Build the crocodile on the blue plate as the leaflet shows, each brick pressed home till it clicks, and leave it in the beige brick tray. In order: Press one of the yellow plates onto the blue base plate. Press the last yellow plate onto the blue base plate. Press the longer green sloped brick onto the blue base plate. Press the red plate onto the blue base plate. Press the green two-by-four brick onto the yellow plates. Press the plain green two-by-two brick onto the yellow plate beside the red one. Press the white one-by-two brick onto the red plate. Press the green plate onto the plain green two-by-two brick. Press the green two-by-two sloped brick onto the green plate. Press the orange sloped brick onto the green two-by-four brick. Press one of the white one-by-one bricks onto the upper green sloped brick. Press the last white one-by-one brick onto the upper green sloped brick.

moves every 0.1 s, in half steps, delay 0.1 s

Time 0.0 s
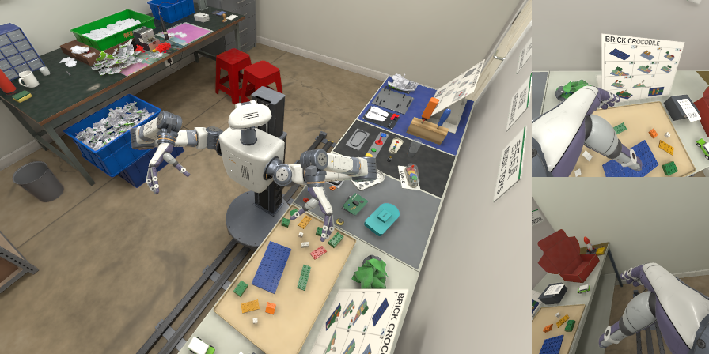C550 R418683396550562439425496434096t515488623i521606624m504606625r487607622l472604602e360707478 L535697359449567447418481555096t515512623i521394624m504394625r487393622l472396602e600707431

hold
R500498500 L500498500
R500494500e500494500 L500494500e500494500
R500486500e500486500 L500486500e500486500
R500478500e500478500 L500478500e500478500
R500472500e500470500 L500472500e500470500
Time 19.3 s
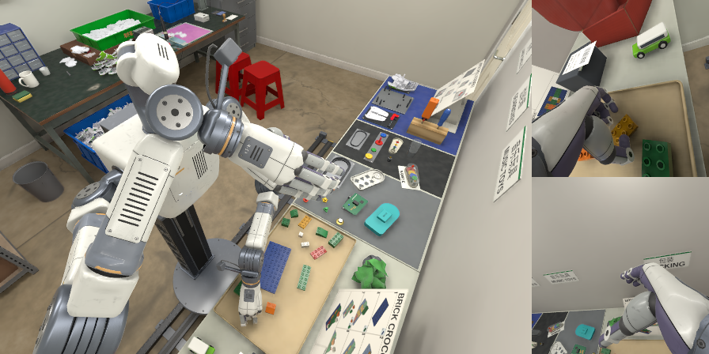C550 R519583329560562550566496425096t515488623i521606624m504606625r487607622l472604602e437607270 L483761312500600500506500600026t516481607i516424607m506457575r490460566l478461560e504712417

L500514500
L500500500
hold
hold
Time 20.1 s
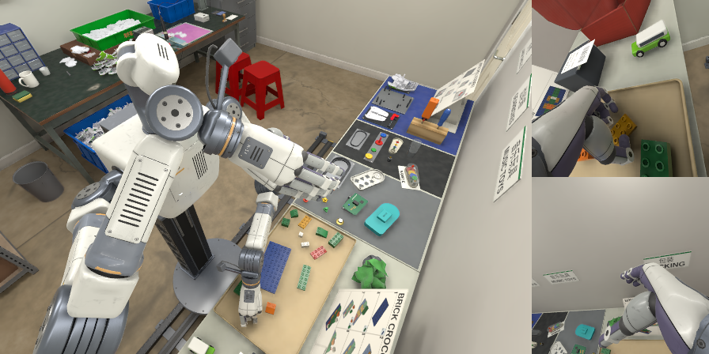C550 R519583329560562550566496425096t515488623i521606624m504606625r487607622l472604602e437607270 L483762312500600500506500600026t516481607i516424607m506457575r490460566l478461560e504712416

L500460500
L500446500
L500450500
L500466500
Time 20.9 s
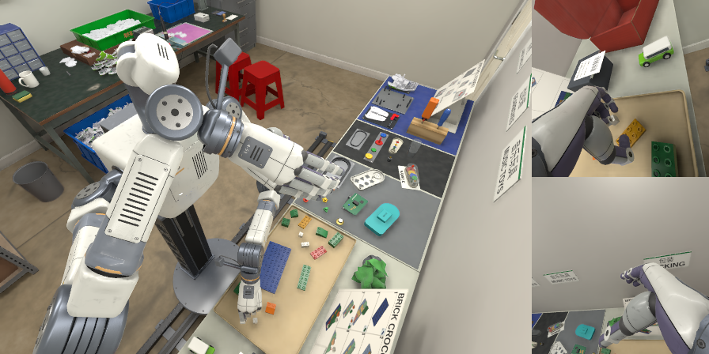C550 R519583329560562550566496425096t515488623i521606624m504606625r487607622l472604602e437607270 L483752312500600500506500600026t516482607i516424607m506457575r490460566l478461560e506711416

L500528500
L500528500
hold
hold
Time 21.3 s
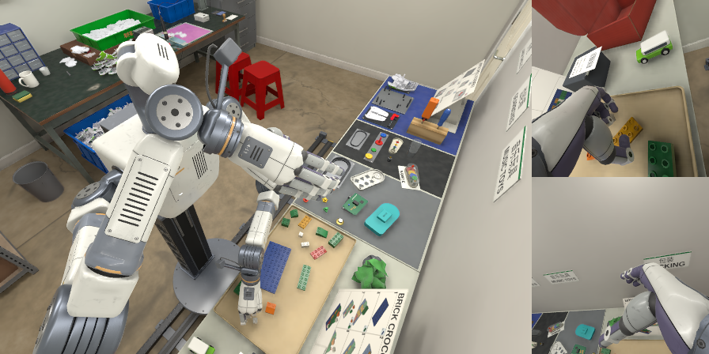C550 R519583329560562550566496425096t515488623i521606624m504606625r487607622l472604602e437607270 L483756312500600500506500600026t516482607i516424607m506457575r490460566l478461560e505712416

hold
L500500500
L500504500
L500510500
L500514500498500502500
L500514500
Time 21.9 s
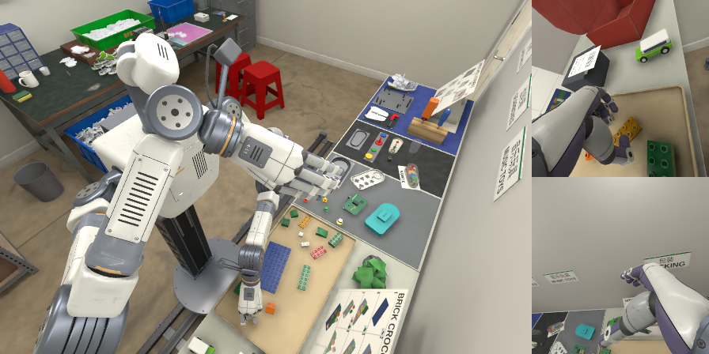C550 R519583329560562550566496425096t515488623i521606624m504606625r487607622l472604602e437607270 L483757312500600500506500600026t516482607i516424607m506457575r490460566l478461560e505712416

L500514502
L500512502
L500512500
L500514500
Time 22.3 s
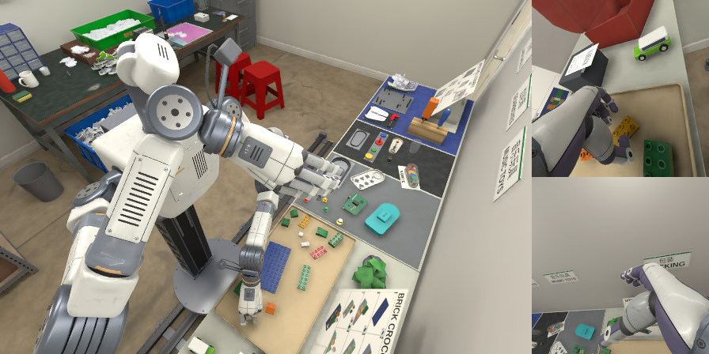C550 R519583329560562550566496425096t515488623i521606624m504606625r487607622l472604602e437607270 L483760312500600499506501600026t516482607i516424607m506457575r490460566l478461560e504712417

L500514500
L500514500
L500512500
L500512500
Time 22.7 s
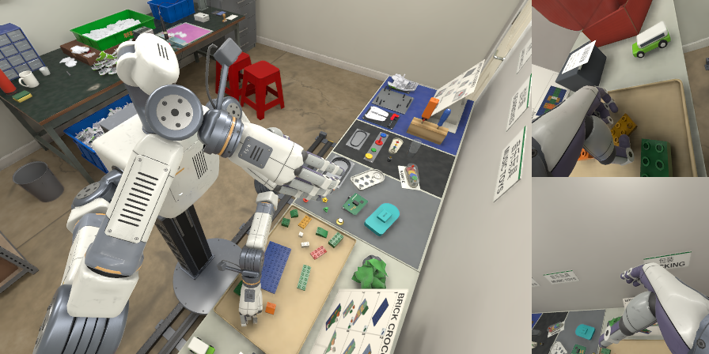C550 R519583329560562550566496425096t515488623i521606624m504606625r487607622l472604602e437607270 L483762312500600499506501600026t516481607i516424607m506457575r490460566l478461560e503713417

L500500500
hold
hold
hold
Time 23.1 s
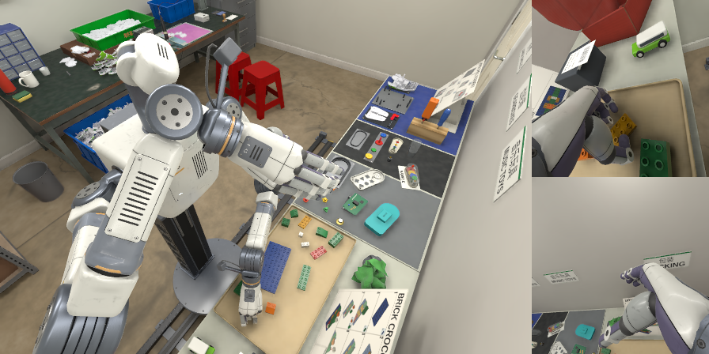C550 R519583329560562550566496425096t515488623i521606624m504606625r487607622l472604602e437607270 L483762312500600500506500600026t516481606i516424607m506457575r490460566l478461560e503713417

hold
hold
L500480500
L500460500
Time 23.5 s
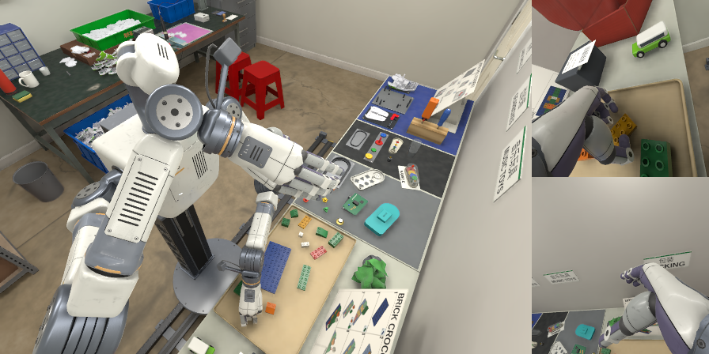C550 R519583329560562550566496425096t515488623i521606624m504606625r487607622l472604602e437607270 L483762312500600499506501600026t516481607i516424607m506457575r490460566l478461560e503713417

L500446498
L500450500
L500466500
hold
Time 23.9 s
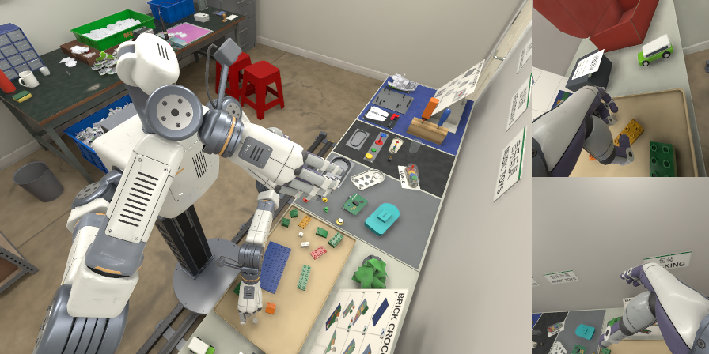C550 R519583329560562550566496425096t515488623i521606624m504606625r487607622l472604602e437607270 L483753312500600499506501600026t516482607i516424607m506457575r490460566l478461560e505712417

hold
hold
L500502502
L499506504
L499510506
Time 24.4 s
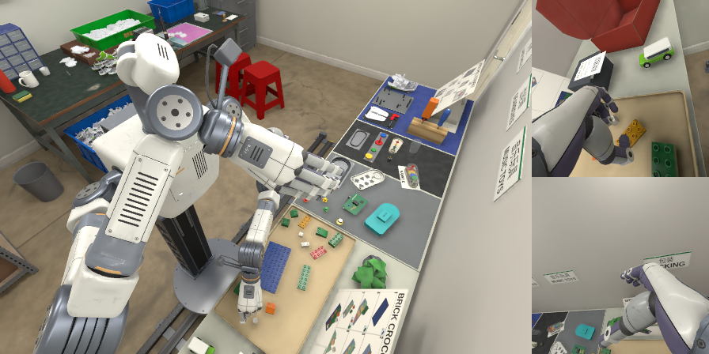C550 R519583329560562550566496425096t515488623i521606624m504606625r487607622l472604602e437607270 L483752312500600499506501600026t516482607i516424607m506457575r490460566l478461560e505711416

L499514506
L499514504502498500500
L500514502
L500512502
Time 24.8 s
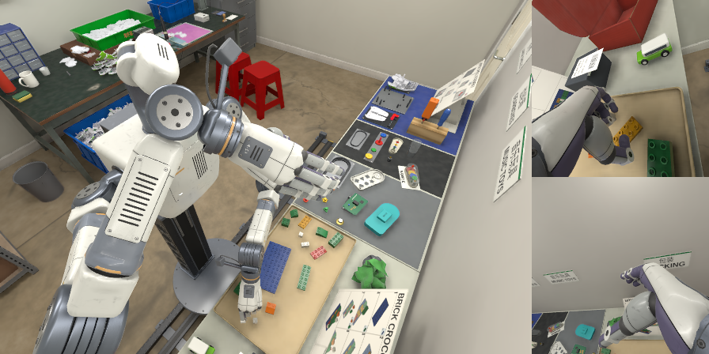C550 R519583329560562550566496425096t515488623i521606624m504606625r487607622l472604602e437607270 L483755313500600500506500600026t516482607i516424607m506457575r490460566l478461560e505712417

L500512502
L499514504
L499514504
L500514502
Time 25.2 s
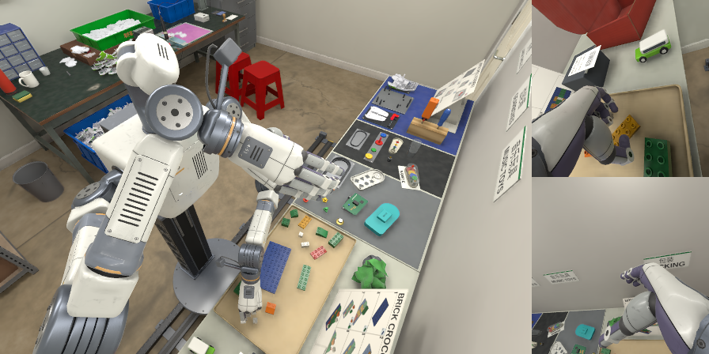C550 R519583329560562550566496425096t515488623i521606624m504606625r487607622l472604602e437607270 L483757314500600500506500600026t516482607i516424607m506457575r490460566l478461560e504712418

L500512500
L500514500
L500512500
L500514500
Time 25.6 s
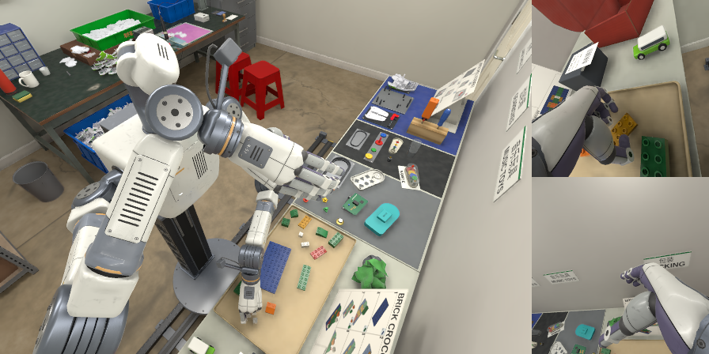C550 R519583329560562550566496425096t515488623i521606624m504606625r487607622l472604602e437607270 L483760314500600500506500600026t516482607i516424607m506457575r490460566l478461560e504713418

L500512500
L500514500
L500510500
L500510500
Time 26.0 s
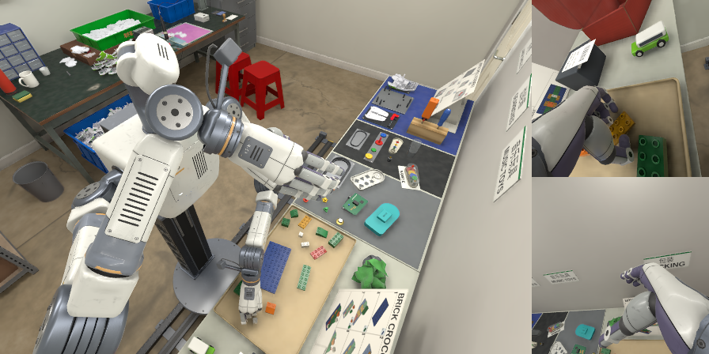C550 R519583329560562550566496425096t515488623i521606624m504606625r487607622l472604602e437607270 L483762314500600500506500600026t516482607i516424607m506457575r490460566l478461560e503713418

L498508500
L498508500
L500508500
L500508500
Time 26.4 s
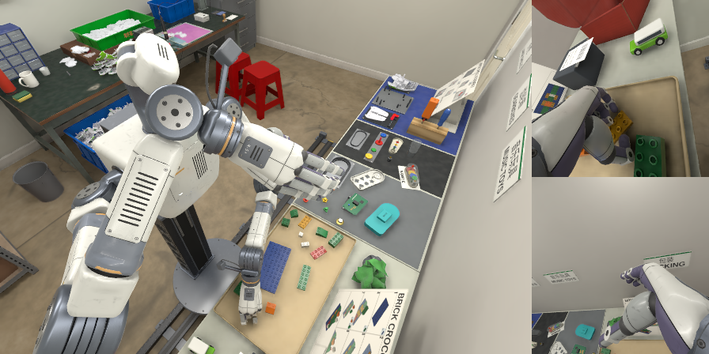C550 R519583329560562550566496425096t515488623i521606624m504606625r487607622l472604602e437607270 L483764314500600500506500600026t516482607i516424607m506457575r490460566l478461560e502713418

L500508500
L500500500i500500501
hold
hold
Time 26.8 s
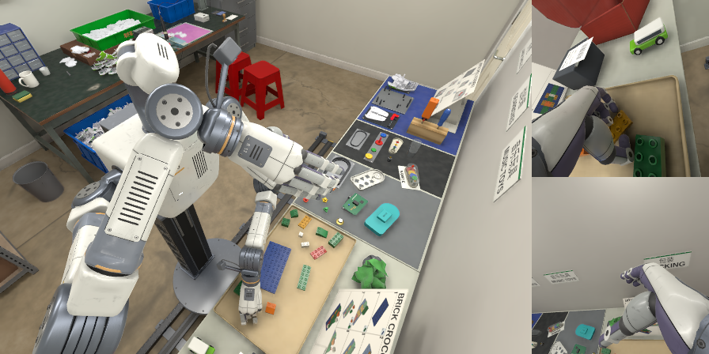C550 R519583329560562550566496425096t515488623i521606624m504606625r487607622l472604602e437607270 L483764314500600500506500600026t516482607i516424607m506457575r490460566l478461560e502713418

hold
Li499500501
hold
L500500500t500495499i500505500
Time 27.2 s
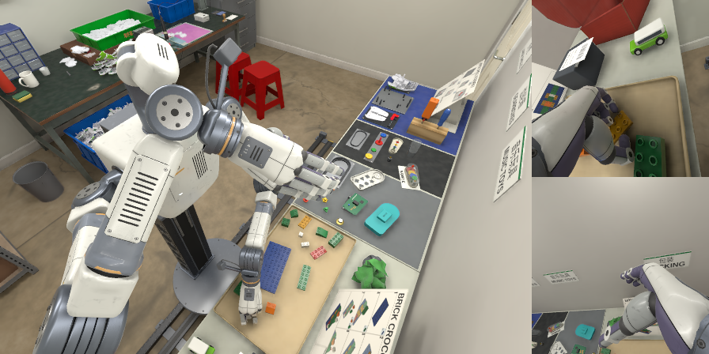C550 R519583329560562550566496425096t515488623i521606624m504606625r487607622l472604602e437607270 L483764314500600500506500600026t516482607i516425608m506457575r490460566l478461560e502713418

L502496500
L502494500i501505500
Li501505500
Li501505500
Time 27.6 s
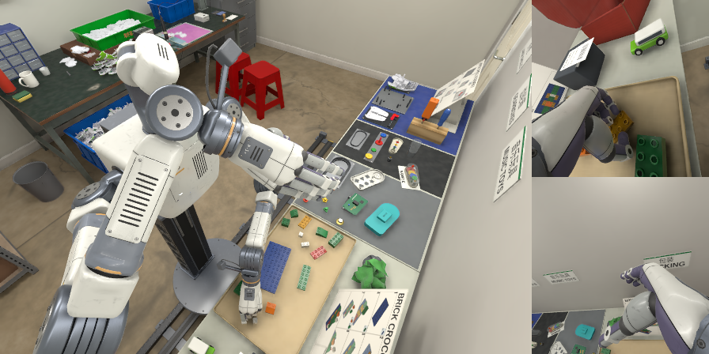C550 R519583329560562550566496425096t515488623i521606624m504606625r487607622l472604602e437607270 L483763314500600500506500600019t516477606i517430608m506457575r490460566l478461560e503713419

Lt500504501i501505500
Lt501500500i500501499m500500499
Lt500497499i500502498m500500498r500500498l501500498
Lt500493499i500503498m500500497r500500497
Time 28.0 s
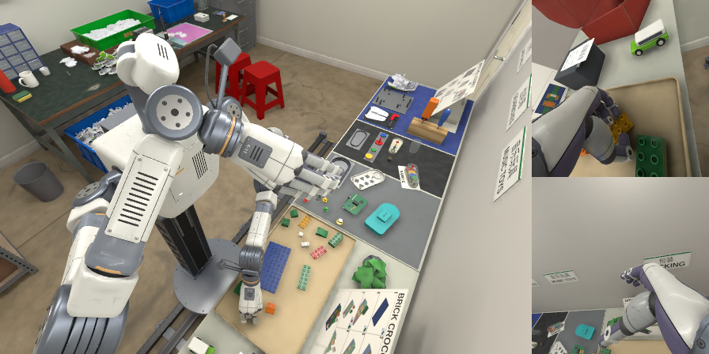C550 R519583329560562550566496425096t515488623i521606624m504606625r487607622l472604602e437607270 L483763314500600500506500600018t517478606i518434607m506457574r490460566l478461559e503713418

L500500500500502500500t500496500i500504500m500500501r500500501l500500501
L500500502500506500500t500499500i500502500m500500501r500500501l500500501
L499502504500510500500t501497499i501504499m500500499r500499500l500500499
L501502506500518500500t500495498i501506497m500500497r500500497
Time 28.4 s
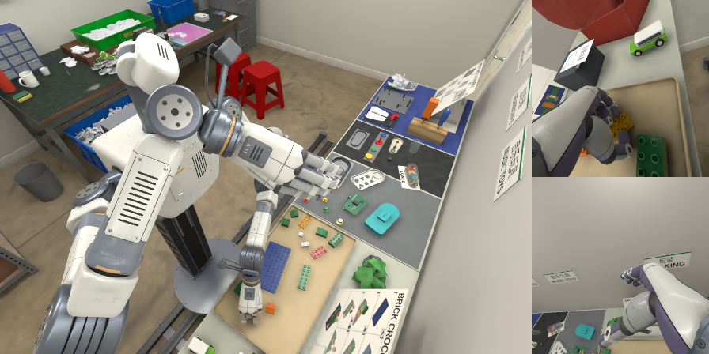C550 R519583329560562550566496425096t515488623i521606624m504606625r487607622l472604602e437607270 L483763314499600500508500600016t517476607i517434608m506457574r490460565l479461559e503713418

L503502509500524500500m500500497r500500497l501500497
L504502511500532500500i501507497m500500497r500500497
L504502511500534500500m500500497r500500497l501499498
L504502511500534500500m500500497l501499498
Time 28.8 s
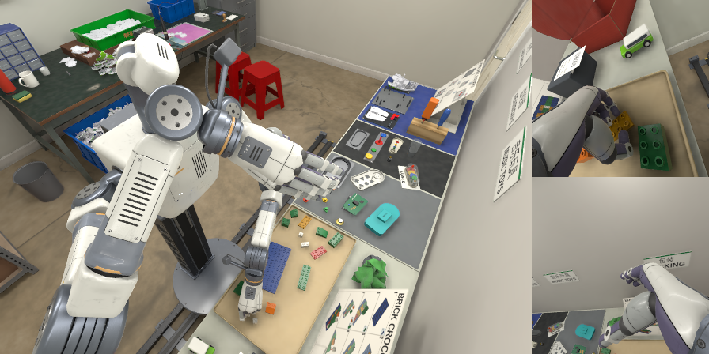C550 R519583329560562550566496425096t515488623i521606624m504606625r487607622l472604602e437607270 L483763315500600500524500597016t518475607i517433608m506457570r490460562l479461556e508711418

L505502509500530500500m500500497r500500497l500500498
L503502507500524500500m500500497l500500498
L501502506500518500500t499497499i501505498
L501500504500510500500t500499499i501502499m500500501r500500501l501500500
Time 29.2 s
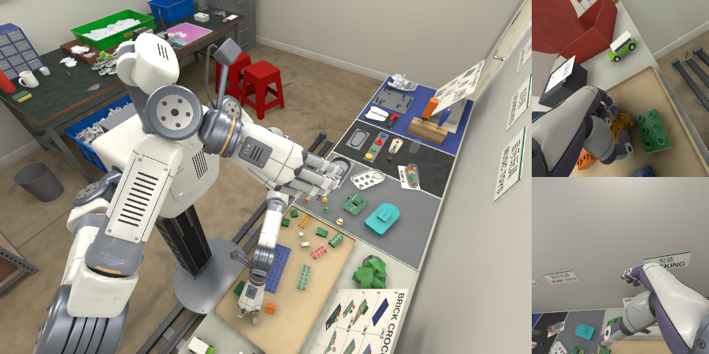C550 R519583329560562550566496425096t515488623i521606624m504606625r487607622l472604602e437607270 L484763317500600500541500591016t518475607i517433608m506457566r490460559l479460553e513707418

Lt500501500i500499500m500500502l501500501
Lt500504500i500497500
Lt500506502i499494500l500500501
Lt499506500i499492500m500500503r500500502l500500502
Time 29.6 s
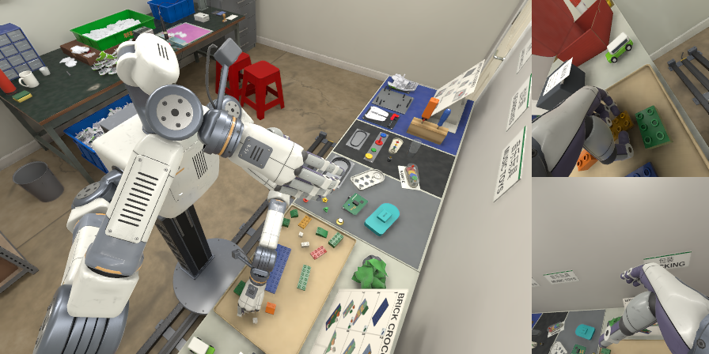C550 R519583329560562550566496425096t515488623i521606624m504606625r487607622l472604602e437607270 L484763317500600500544500590019t517477607i517431608m506457567r490460560l479460554e514706417

Lm500500505r500499503l500500503
Lm500500505r500500504l500500503
L502500498500498500500i500500499m500500504r500500503
L505500497500494500500t500499500i500501500l500500502
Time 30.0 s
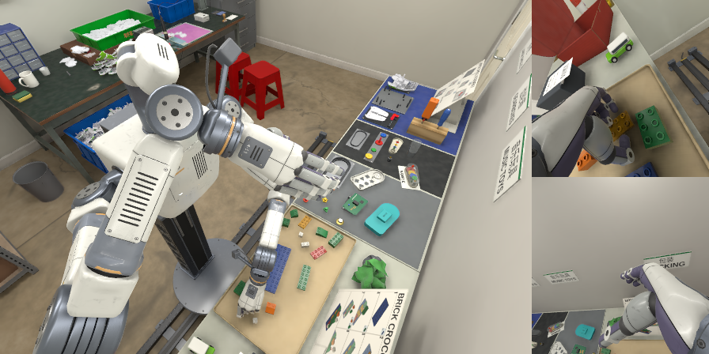C550 R519583329560562550566496425096t515488623i521606624m504606625r487607622l472604602e437607270 L484763317500600500544500590027t516482607i516424608m506457572r490460564l479460557e514706417

L509500497500490500500r500500502
L511500498500488500500
L511500498500488500500l500501501
L511498498500490500500
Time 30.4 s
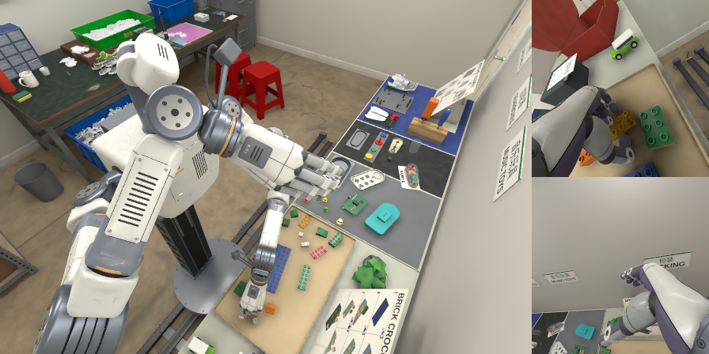C550 R519583329560562550566496425096t515488623i521606624m504606625r487607622l472604602e437607270 L486763317500600500538500592026t517481607i516425608m506457574r490460566l479460559e514706418

L507498497500494500500t500495500i500505500
hold
L500502498i500505500
Li500505500
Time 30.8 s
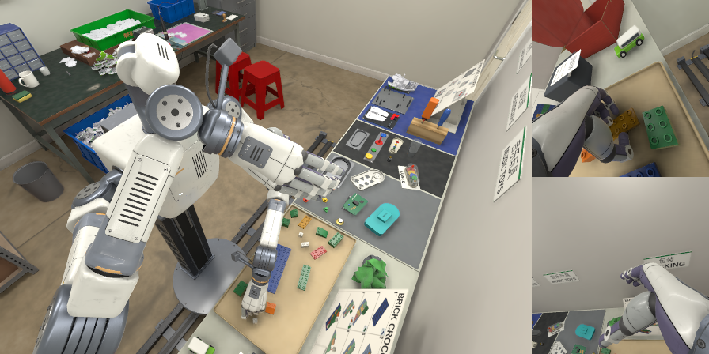C550 R519583329560562550566496425096t515488623i521606624m504606625r487607622l472604602e437607270 L487763316500600500535500594019t517477607i517429608m506457574r490460566l478461560e513707418

Li500505500
Lt501498500i501505500
Lt501497500i501505500
Lt500500499i500501499
Lt500497498i500503498m500500499r500500499l501500499
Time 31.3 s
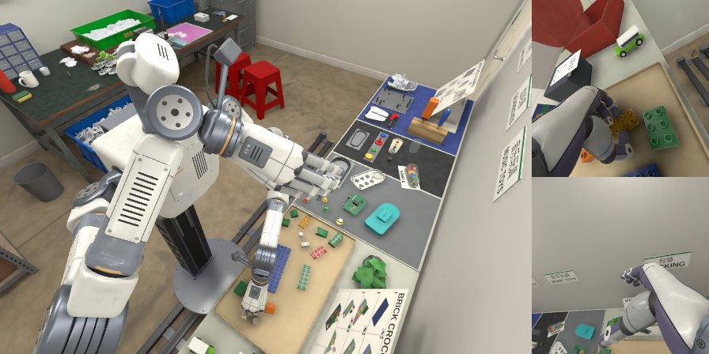C550 R519583329560562550566496425096t515488623i521606624m504606625r487607622l472604602e437607270 L487763316500600500535500594016t517476607i518434609m506457574r490460566l478461560e513707418

L500500502t500495498i501506497m500500497r500500497l501500497
L500488500t500494498i501507497
L501474504m500500497r500500497
L511460518m500500497r500500497l501500497
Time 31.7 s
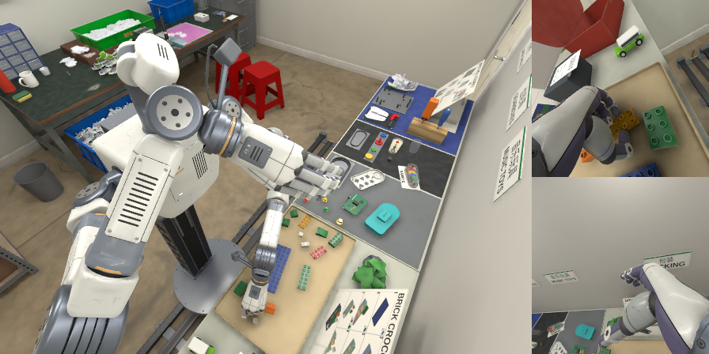C550 R519583329560562550566496425096t515488623i521606624m504606625r487607622l472604602e437607270 L487762316500600500535500594016t517475607i517433608m506457571r490460564l479461557e513707418

L522458538m500500497
L536466565500502500500m500500497r500500497
L546478585500504500500m500500497r499500497l500500498
L554492599
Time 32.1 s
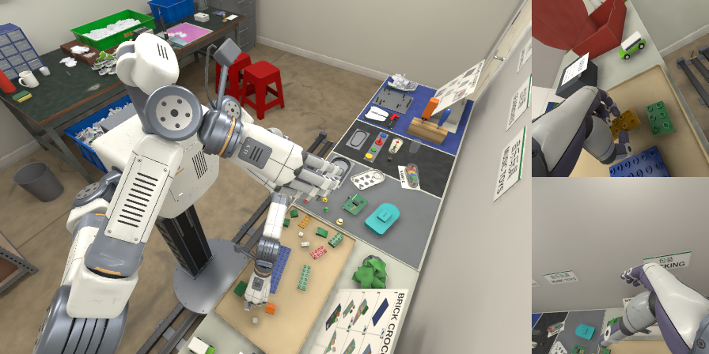C550 R519583328560562550566496425096t515488623i521606624m504606625r487607622l472604602e437607270 L490755322500600500535500594015t517475607i517433608m506457568r491460561l480461555e518705424

L554500601502504502500m500500497r500499497l500499498
L547506591502504502500
L542510576500504500500
L529520554500504500500m500499498r499499499l500499499
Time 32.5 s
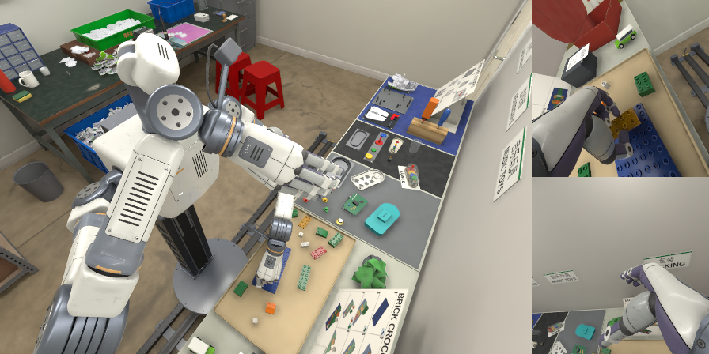C550 R519583329560562550566496425096t515488623i521606624m504606625r487607622l472604602e437607270 L500754340500600500537500593015t517475607i517433608m506457565r490459557l479460552e524699442

L517526531
L506522511
Lm500499500r500498499l500499499
L502502500
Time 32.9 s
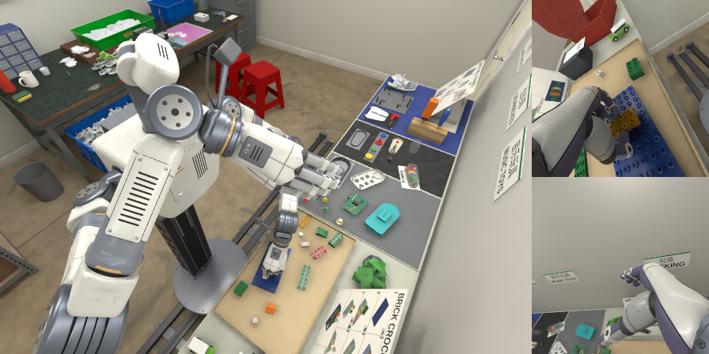C550 R519583329560562550566496425096t515488623i521606624m504606625r487607622l472604602e437607270 L505758348500600500539500592016t517475607i517433608m506456563r490459557l479459551e524697449

hold
hold
hold
L500502500502502500500
L500504500504504501500
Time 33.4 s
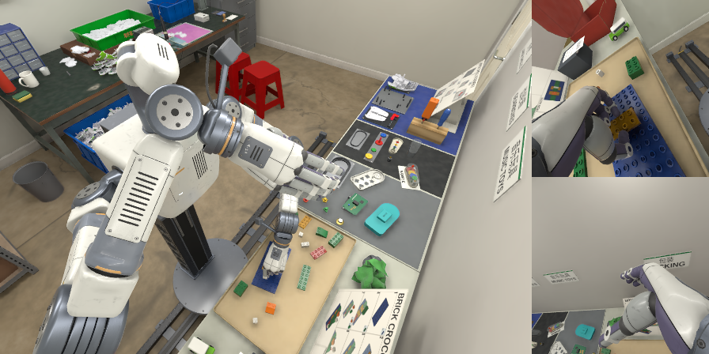C550 R519583329560562550566496425096t515488623i521606624m504606625r487607622l472604602e437607270 L505758348500600500539500592016t517475607i517433608m506455563r490457556l478458551e524697449

L498506500
L498508502
L498510502
L500508502
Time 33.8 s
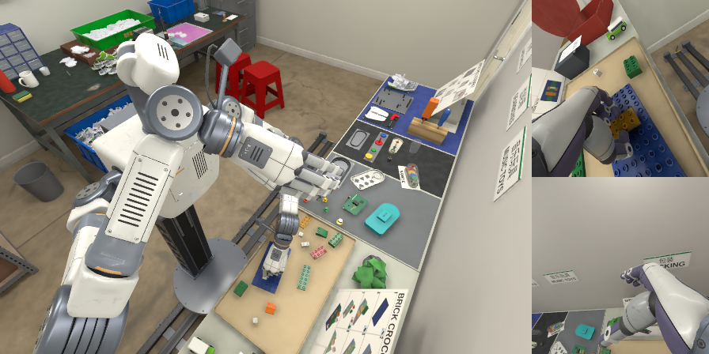C550 R519583329560562550566496425096t515488623i521606624m504606625r487607622l472604602e437607270 L505759348499600502541499591016t517475607i517433608m506455563r490457556l478458551e525697448

hold
L500502500
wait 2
Lt500497499i501504499
L500502500t500501500i500501500
Lt500502500i500498500
Lt499505500i499495500
L500500500
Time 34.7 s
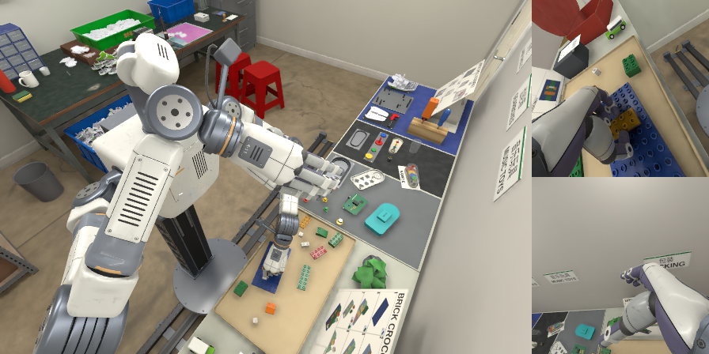C550 R519583329560562550566496425096t515488623i521606624m504606625r487607622l472604602e437607270 L505760348499600502541499591017t517476607i517433608m506455563r490457556l478458551e524697448

L500494500t499502500i499495500m500501503r500501502l500501501
L500488500m500501507r500503503l500502505
L500486498i500499499m500502507r500502506l500501504
L500488500t501490499i501511499m500500508r500501509l501502508
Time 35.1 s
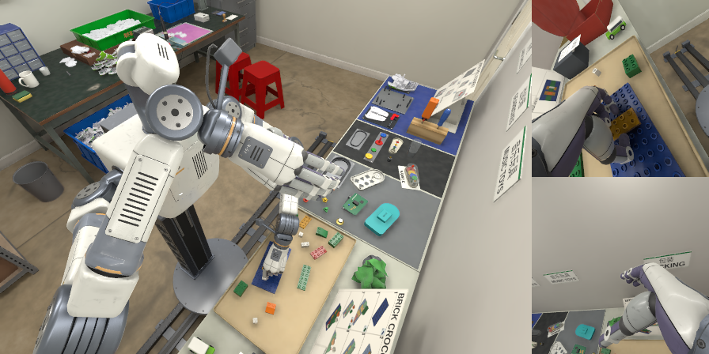C550 R519583329560562550566496425096t515488623i521606624m504606625r487607622l472604602e437607270 L505760348499600502541499591023t516480607i516427608m506456566r490458558l478459552e524697449

L504494503498498500500t501494498i501505498m500500505r500500506l501501505
L506496503496496497500t500498499i500502500r500500504l501501504
Lt500495500i500503500
L500502500t500495498i501510497m500500499r500500499l500500499
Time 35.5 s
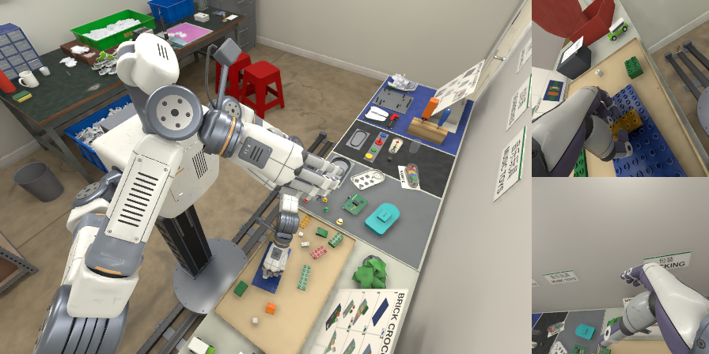C550 R519583329560562550566496425096t515488623i521606624m504606625r487607622l472604602e437607270 L505758348500600501540499592014t517474606i517433607m506457574r490460565l479461559e525697450

L500506500t500502500i500502500m500500501r500500501l500499500
L500512500t501498501i500502501m500500501
L500512502r500500501l500500501
L500512502t501497501
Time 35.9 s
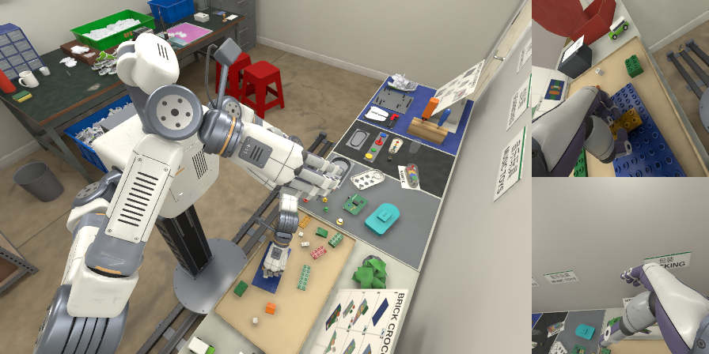C550 R519583329560562550566496425096t515488623i521606624m504606625r487607622l472604602e437607270 L505759348500600500539500592011t517472606i518437607m506457574r490460566l479461559e524697450

L501514504502500500500t500498499i500502499
L501514506t500495496i501507496m500500497r500500497l501500497
L501518508504500501500t501491495i502511495
L501520508t501489495i502512495m500500497r500500497
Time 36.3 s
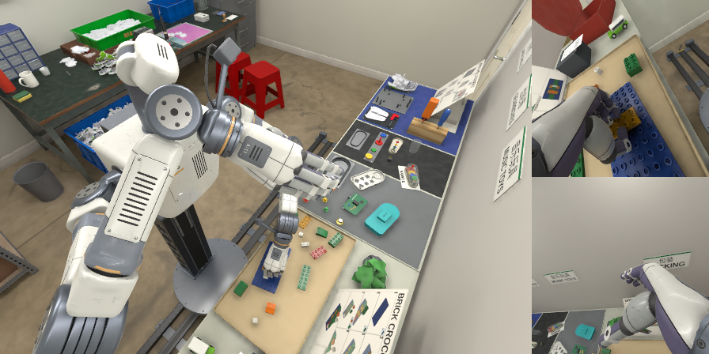C550 R519583329560562550566496425096t515488623i521606624m504606625r487607622l472604602e437607270 L505760348500600500539500592008t517469606i518437607m506457574r490460566l479461559e524697450

L500524510504500501500i502513495m500500497r500500497l501500497
L500528512506500501500t501488495i502514494m500500497r500500497
L500530512m500500497r500500497
L500532514m500500497r500500497l500500498
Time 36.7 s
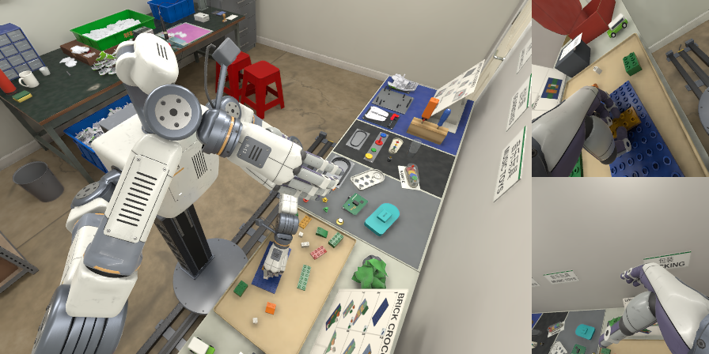C550 R519583329560562550566496425096t515488623i521606624m504606625r487607622l472604602e437607270 L505761348500600501539500592008t517469605i518437607m506456570r490460562l479461555e524698449

L499536516i503514494m500500497l500500498
L499538516t502487494i503515494m500500497r500499497
L499538516508500499500t502485494i503517494m500500497l500499498
Lt502484493i503518493
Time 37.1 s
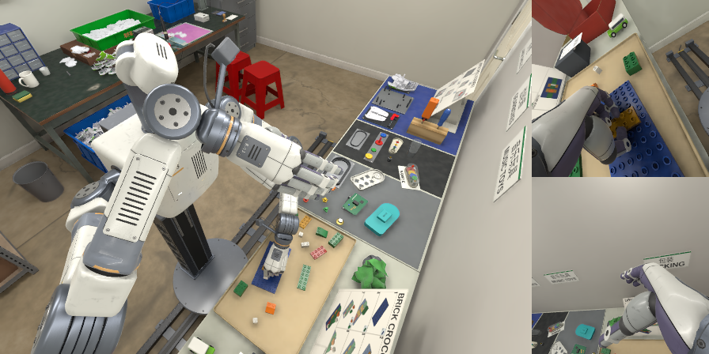C550 R518583329560562550566496425096t515488623i521606624m504606625r487607622l472604602e437607270 L505761349499600500539500592008t518469605i518436606m506456566r491460559l479461553e524698449

L502502498500500500500t502483492i503519492m500499498r499499499
L504502499r499499499l500499499
Lm500499499
Lt502482490r500499499
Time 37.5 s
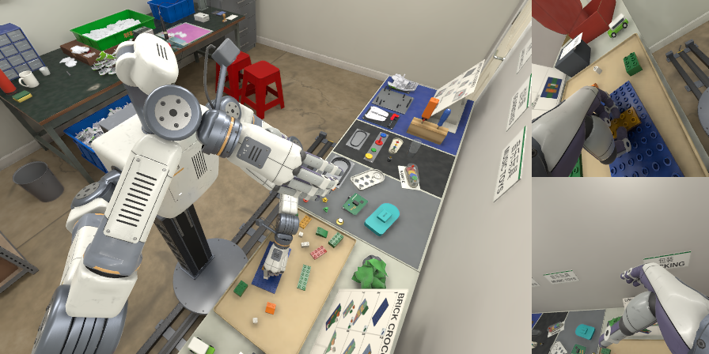C550 R519583328560562550566496425096t515488623i521606624m504606625r487607622l472604602e437607270 L505761348499600501539500592008t517469606i518438607m506456563r490459557l479460551e524698449

R500500500
hold
L504504501t502483491i503517491r500499499l500499500
L504492501t501487493i502514493
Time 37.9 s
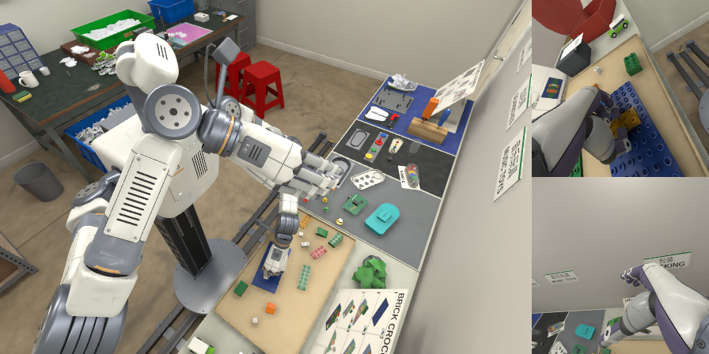C550 R519583329560562550566496425096t515488623i521606624m504606625r487607622l472604602e437607270 L505761348499600500538500592008t517469606i518438607m506455563r490458556l478459551e524698449

L504478501t501489494i502512494
L502460500t501490495i502511495
L500448500t501493496i502509496
L498448500t500497498i500505498
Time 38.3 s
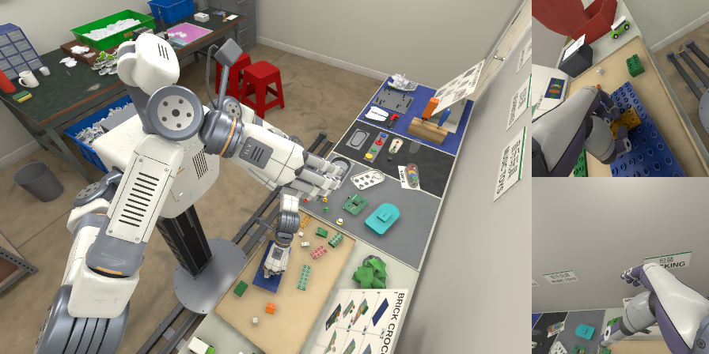C550 R519583329560562550566496425096t515488623i521606624m504606625r487607622l472604602e437607270 L506757348499600501538500592008t518469607i518438608m506455563r490457556l478458551e525697450

L498456500
L500474500
Lt500496498
Li501506497
